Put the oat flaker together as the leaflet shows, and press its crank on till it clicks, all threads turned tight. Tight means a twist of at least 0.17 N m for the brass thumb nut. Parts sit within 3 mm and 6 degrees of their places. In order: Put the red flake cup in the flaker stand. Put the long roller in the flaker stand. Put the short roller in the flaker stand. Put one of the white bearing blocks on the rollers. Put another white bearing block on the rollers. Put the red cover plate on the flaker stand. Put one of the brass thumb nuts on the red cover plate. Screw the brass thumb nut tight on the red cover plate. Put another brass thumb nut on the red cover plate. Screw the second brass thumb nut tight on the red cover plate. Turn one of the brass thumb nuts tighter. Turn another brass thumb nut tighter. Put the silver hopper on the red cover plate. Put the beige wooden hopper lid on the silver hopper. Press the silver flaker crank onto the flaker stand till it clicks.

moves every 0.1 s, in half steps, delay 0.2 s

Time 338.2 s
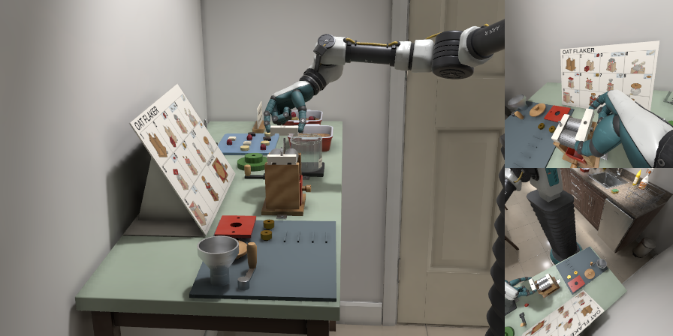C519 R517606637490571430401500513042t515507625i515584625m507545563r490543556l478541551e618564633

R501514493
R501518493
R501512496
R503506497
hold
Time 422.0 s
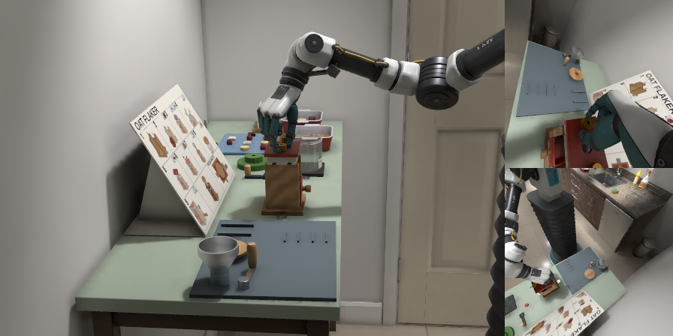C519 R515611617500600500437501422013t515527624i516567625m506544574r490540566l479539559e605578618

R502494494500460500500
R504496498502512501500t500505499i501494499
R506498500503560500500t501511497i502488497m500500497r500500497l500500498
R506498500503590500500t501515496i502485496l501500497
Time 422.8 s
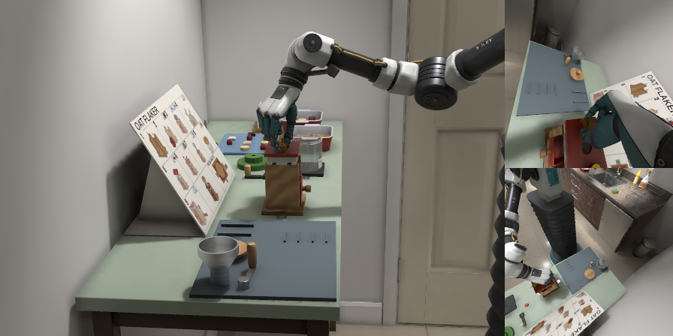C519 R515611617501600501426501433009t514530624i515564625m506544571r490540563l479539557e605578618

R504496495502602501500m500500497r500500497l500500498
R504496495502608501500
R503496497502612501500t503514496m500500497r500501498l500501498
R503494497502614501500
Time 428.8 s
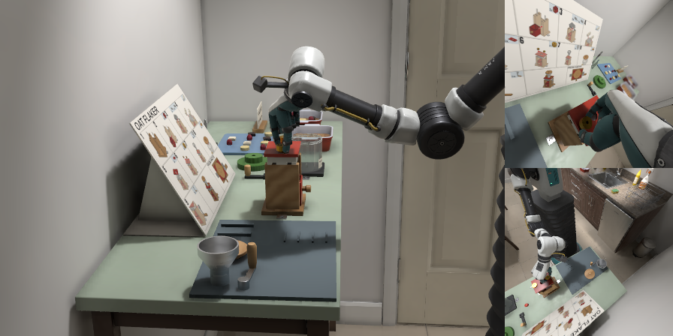C519 R515611616501600500453500588014t515527624i515567625m507544563r490542556l478541552e597596585

R503496497499390502500
R503494497499388502500m500500502
R501494496497388500500r500500501
R501494498497392500500
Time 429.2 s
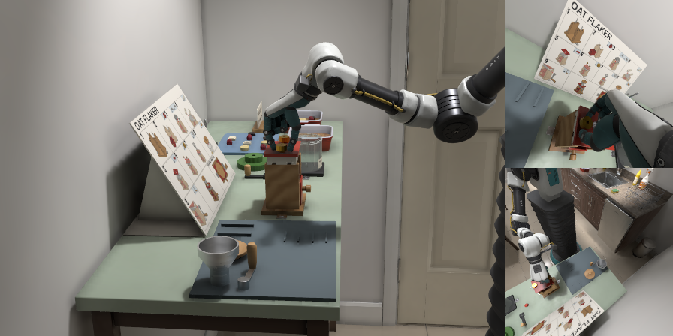C519 R515611616501600501405500532014t515527624i515567625m507544565r490541558l478541553e611594605

R501496498497398500500l500499500
R500494500497402500500i501499499
R500494500497404500500
R500494500499404502500t500502501i499500500m499500509r500500507l501499506
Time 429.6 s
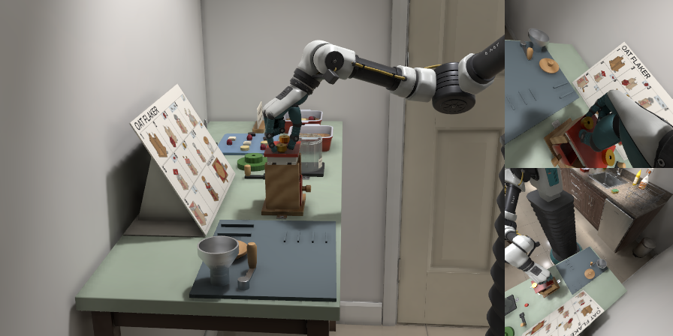C519 R515611616501600501408501462014t515527624i515567625m507544566r490541559l478540554e615581621

R501498498499402502500t500504500i499502500
R501496498500400500500t500504500
R501496496500420500500t500505500i500501500m500500502r500500502
R501494493i500501500
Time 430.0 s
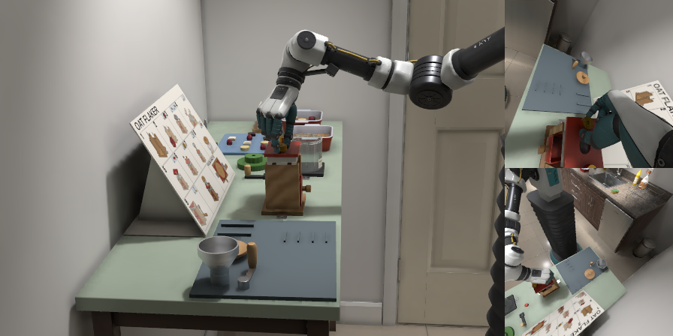C519 R515611617500600500450500413012t515529624i515569625m506543574r490540565l479539559e601577616

R503496497500512500500t500502499i500498500
R506496500503560500500t500508498i501493499m500500498r500500498l500500499
R506498500503590500500t501515495i502487497m500500497r500500497l500500497
R504496495500598500500t502517495i502486496m500500497r500500497l501500497
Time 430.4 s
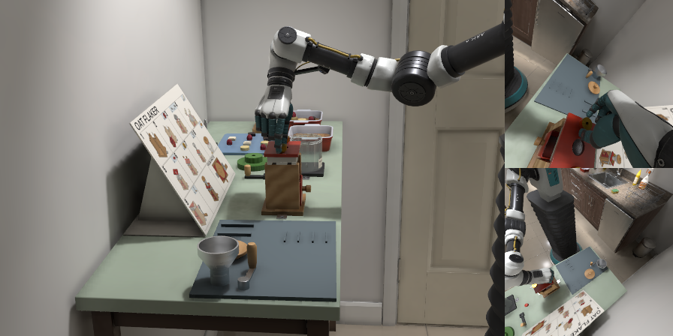C519 R514611617500600500466500406012t515529625i515569625m506543574r490540566l479539560e591573610

R502494494499598502500t503515495m500500497r500500497
R502494494500598503500t503515495i501486496m500500497r500500497l501501498
R500494494500598503500i502486496m500500497r500500497l500500498
R500494494502602501500m500500497r500500497l500500498
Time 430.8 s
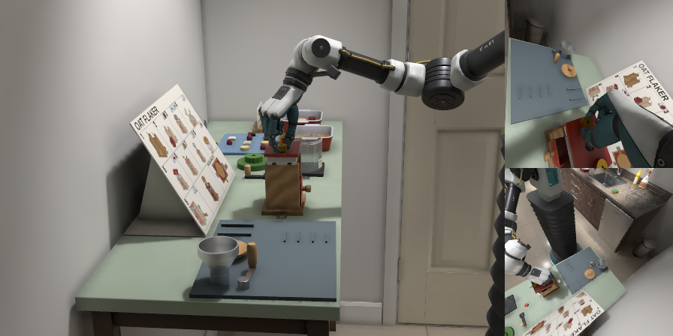C519 R515611617501600500412501453007t514533624i515566625m506543570r490540562l479540556e612579621

R500496494502608501500i502486496m500500497r500500497l500500498
R500494497502612501500
R500494497502614501500t504515495m500500497r500501498l500501498
R500494497502614501500
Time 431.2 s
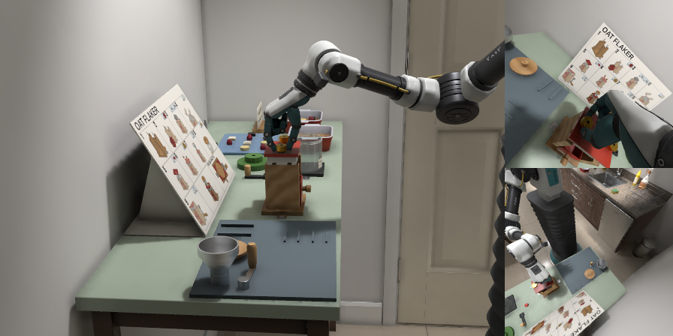C519 R515611616501600500401501511007t513533624i516566625m506543566r491540559l479540554e615586617

R500494497503616500500
R501494498503616500500m500501499r499501499l500501499
R501494498503614500500
R501494498503614500500
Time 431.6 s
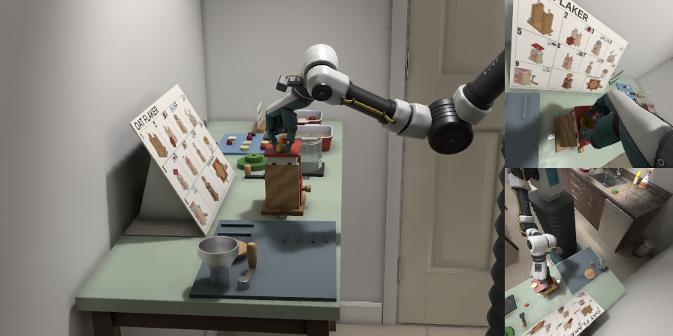C519 R515611616500600499436501577007t515533624i515566625m506544564r491541557l479541552e605597595

R501494498501610498500m500501499r500502499
R503494500503578497500
R503492500503538500500
hold
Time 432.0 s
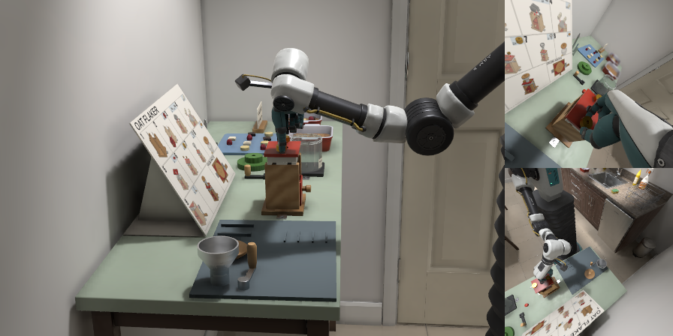C519 R515611616500600499510501600008t515532624i515566625m506545563r490543556l478542551e587590578

hold
R503494500500498500500t502513496i502489497
R503494497501490498500t500506499i500495499
R501494498500456500500t500499500i500501500
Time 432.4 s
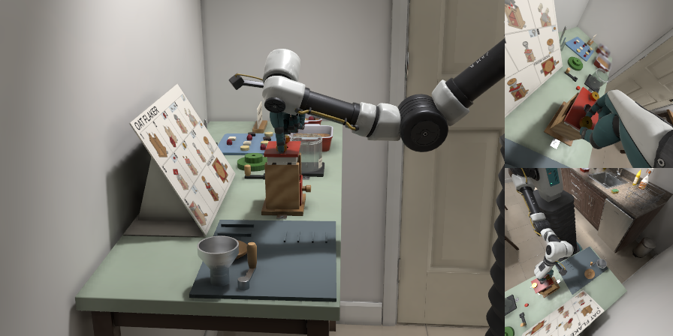C519 R515611616500600500514500599008t515532624i516565624m506545562r490543556l478542551e586590577

R501496498500418500500t500498500i500502500
R504496498500394500500
R504496498500390500500
R504496498500388500500
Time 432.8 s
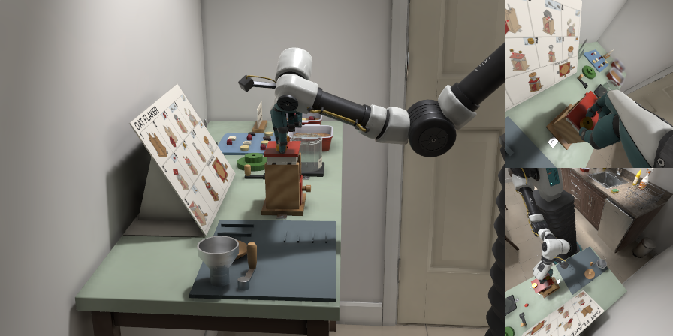C519 R514611616501600500478500598012t516530624i515567625m506545562r490543556l478541551e591593580

R501496498499388502500
R501496496499386502500i500497500
R501496496499388502500
R501496496499388502500
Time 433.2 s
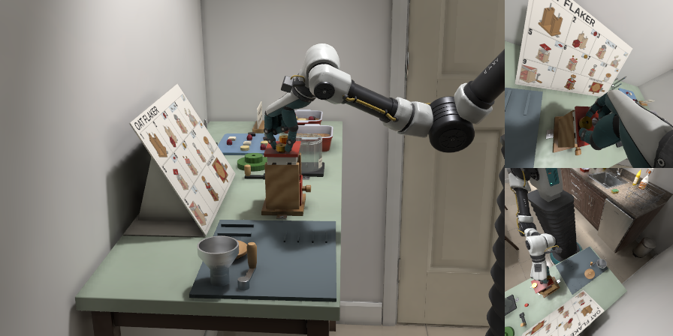C519 R515611617501600501417500556012t516529624i516568625m506545562r490543556l478542551e606597597

R503496497497390500500
R503496497497394500500
R500496497497398500500i500498499
R500496497497402500500
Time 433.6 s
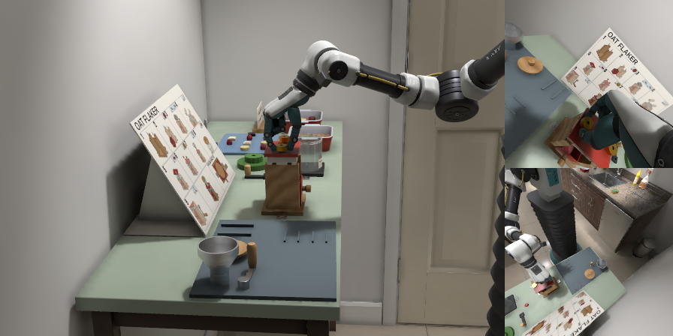C519 R515611616501600501403501476012t516529624i515567625m506545562r490543556l478541551e615582620

R501494498499402502500i500497499
R501496498499402502500t499505499m500498511r500497510l501498508
R501496498500402500500t500511497i501492498m500498509r500497507l501498506
R501496496498410499500t501516495i502485496m500500503r500499502l500500502
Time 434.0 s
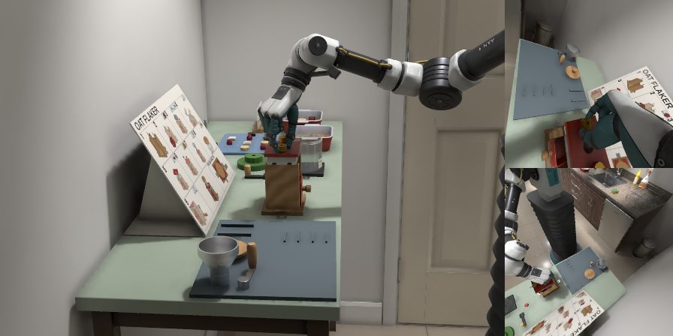C519 R515611617500600501438501422010t516530624i515566624m506544565r490542558l479541553e603577617

R502494494498442499500m500500497l500500498
R502494494500488500500r500500497l501501498
R503496497502542501500m500500497r500500497l501501498
R504496498502580501500t500516495m500500497l500501498
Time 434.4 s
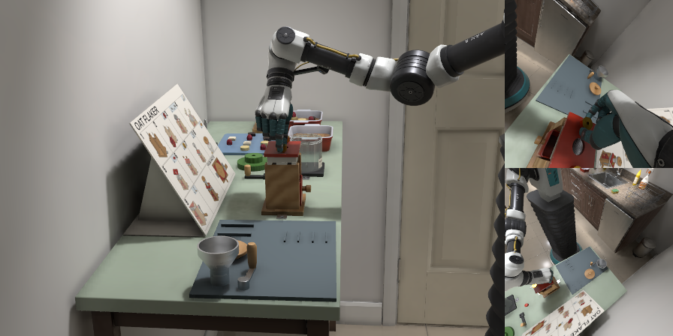C519 R515611617500600500474500403008t516531624i515564624m507543568r490541561l478540555e590572609

R505496497500598500500i502488497r500501497l500500498
R503496497500598500500t502516495i502488496m500501498l500500498
R501496496500598500500
R501496496502598501500t505515496i502487496r499501499l500501499
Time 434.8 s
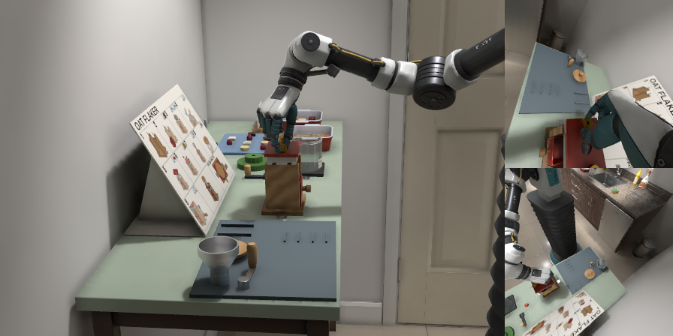C519 R515611616501600500425501434008t513531624i515564625m507543564r490542557l479541552e608578619

R501496496502600501500
R501496496502604501500
R500496497500610500500
R500496497500612500500
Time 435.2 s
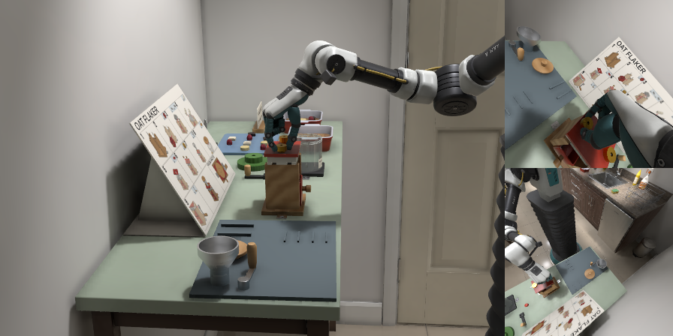C519 R515611616501600500401501487008t514532624i515564625m507544564r490542556l478542551e615582620

R500496497502612501500m500501499r500501499
R501496498503614500500
R501496498501612498500
R503496497500614497500
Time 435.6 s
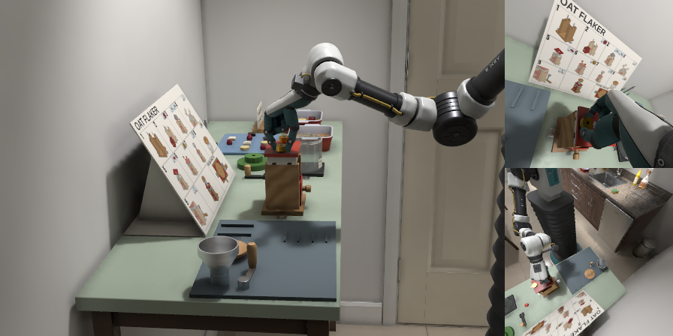C519 R515611616499600499424500565008t515532624i516564625m507545563r490543556l478542551e607597597

R503496497501614496500
R503496497503614497500
R503494497503592497500t501508498i501492498
R503494497501552498500t500501500i500499500
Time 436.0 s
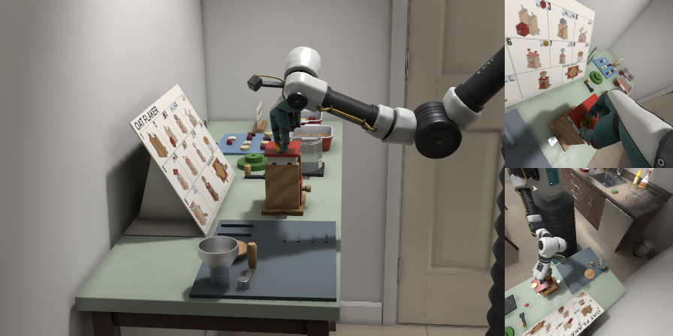C519 R514611616500600499481501598008t516532624i516564625m507545563r490543556l478542551e595595583

R504496498500498500500t500498500i500502500
R505496497500444500500t500498500i500502500
R505496497500406500500
R504496498500390500500
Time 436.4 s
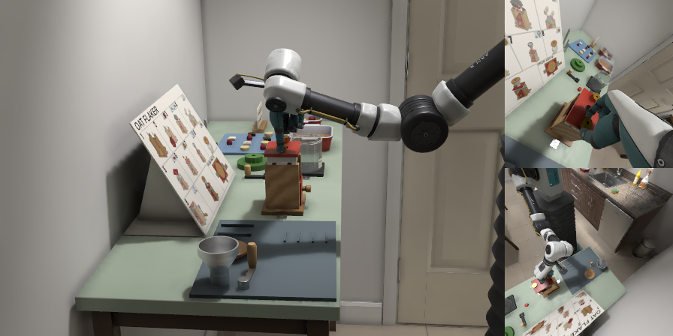C519 R514611616500600499498501600012t515529624i515567625m507545563r490543556l478542551e589592579

R501496498500388500500
R501496498500388500500
R500496497499388502500t500497500m500499503r500499502l500499501
R503496497499388502500m500499505l500500503
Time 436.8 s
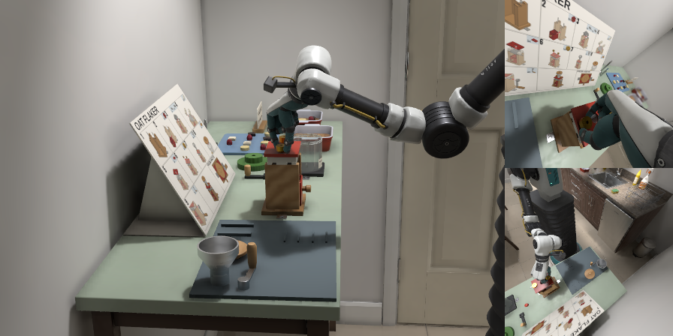C519 R515611616501600500431500572012t515529624i515567625m507545563r490543556l478542551e604597594

R503496497499388502500m500499505
R503496497497390500500m500499504r500500502l500500503
R500494497497392500500t500499500m500499503r500497504l501498503
R500494497497398500500m500500502l501498503
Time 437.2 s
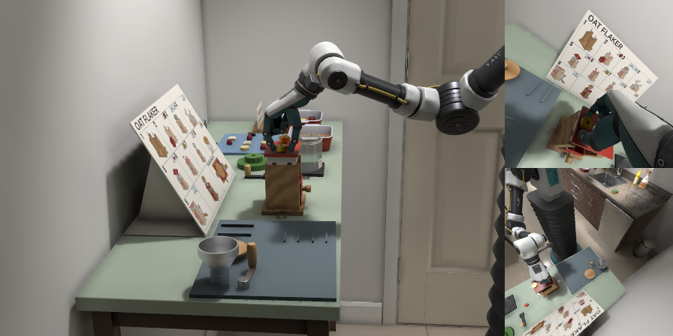C519 R515611616501600501401501514015t515526624i515568625m507544568r490542558l478542554e614591611

R498494499497402500500m500500502r500499503
R500496500497404500500m500500502r500500502l500500502
R500496500499402502500t500503500i500498500m500500504r500501504l501499503
R501496498499402502500t500505500i500497500
